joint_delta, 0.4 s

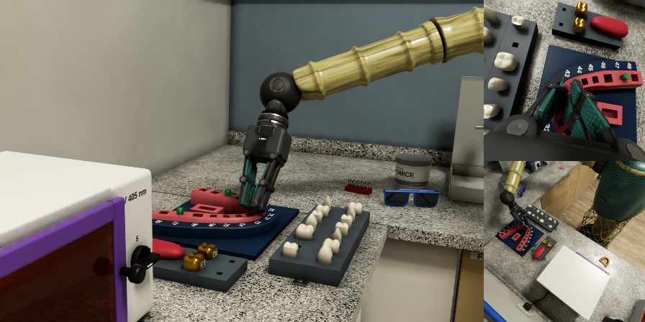R joints 109 43 57 92 -44 -60 -78, 781 -160 71, -15 49 -86, 96 29 0, 15. Torso joints 667. Base. Camera 117 578 380, 67 -71 -23, -72 -69 2

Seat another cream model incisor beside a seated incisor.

R500501500501500501500515 B500500500
